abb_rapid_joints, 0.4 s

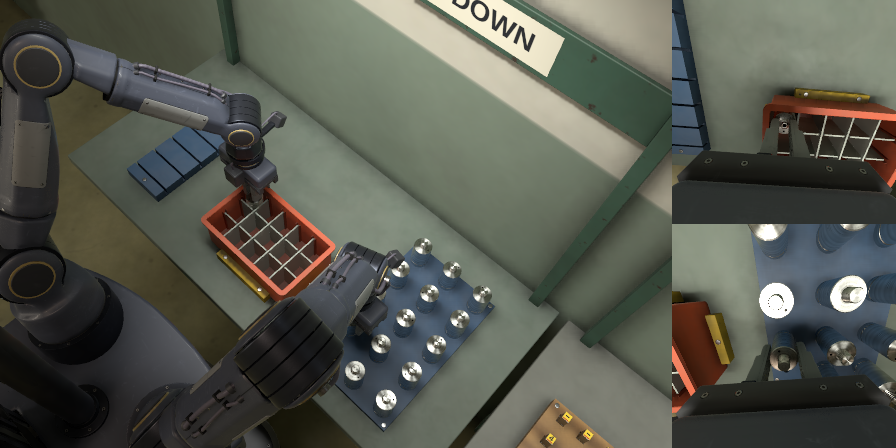R joints -5 24 -5 114 -25 45 19, 409 -222 61, 0 1 -100, 0 -100 -1, 35. L joints -8 36 16 99 -33 59 41, 459 95 94, 0 0 -100, 0 -100 0, 13. Torso joints 511. Base. Camera 79 -458 1138, 37 32 -87, 69 -72 3
T_ROB_R: MoveAbsJ [-5.0,24.3,-5.2,113.8,-25.2,45.0,18.8], vmax, fine, tool0;
T_ROB_R: g_MoveTo 34.9;
T_ROB_L: MoveAbsJ [-7.7,35.6,15.6,98.6,-32.9,59.1,41.0], vmax, fine, tool0;
T_ROB_L: g_MoveTo 13.5;
Set_torso [510.7];
Set_base [0.0,0.0,0.0];

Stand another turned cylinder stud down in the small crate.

T_ROB_R: MoveAbsJ [2.6,16.1,0.2,109.5,-10.3,54.3,3.2], vmax, fine, tool0;
T_ROB_R: g_MoveTo 25.5;
T_ROB_L: MoveAbsJ [-0.3,30.6,21.1,98.4,-22.5,57.8,31.6], vmax, fine, tool0;
T_ROB_L: g_MoveTo 21.5;
Set_base [0.0,0.1,0.0];
